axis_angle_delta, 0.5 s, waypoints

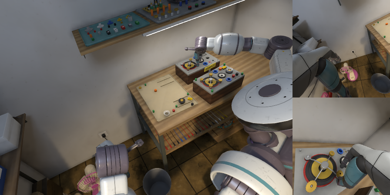R 768 -534 140, 0 0 -100, 45 -89 0, 19, tips 17 29 154, 23 83 155, 9 54 93. L 512 455 293, 0 0 -100, -100 0 0, 119, tips 21 14 152, 30 -130 154, 6 -130 154. Base. Camera 130 503 944, 59 -42 -69, -69 -71 -16

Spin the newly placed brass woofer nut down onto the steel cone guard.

right position: -2.2 0.7 0.0; rotation: -0.75 -0.55 -0.37 0.3; gripper: 1.5; thumb: 0.4 0.4 0.0; index: 0.0 0.0 0.0; middle: 0.0 0.0 0.0
left position: 0.1 0.1 -0.1; rotation: -0.80 0.61 0.01 0.1
base: 0.0 0.0 0.0
